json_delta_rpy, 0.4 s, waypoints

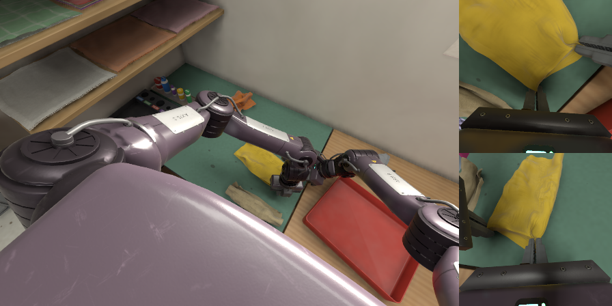R 544 -9 18, -12 58 -81, 98 21 0, 3. L 431 8 12, -1 -1 -100, 50 -87 0, 3. Base. Head 35 59. Camera 110 38 754, 42 29 -86, 57 -82 0

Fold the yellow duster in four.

{"right": {"position": {"x": 3.3, "y": 2.3, "z": 6.0}, "rotation": {"roll": -0.2, "pitch": 0.1, "yaw": -0.4}, "grip": 0.04}, "left": {"position": {"x": 0.5, "y": 2.8, "z": 10.0}, "rotation": {"roll": 0.1, "pitch": -0.2, "yaw": -0.2}, "grip": 0.04}, "base": {"forward": 0.0, "left": 0.4, "turn_left": 0.0}}
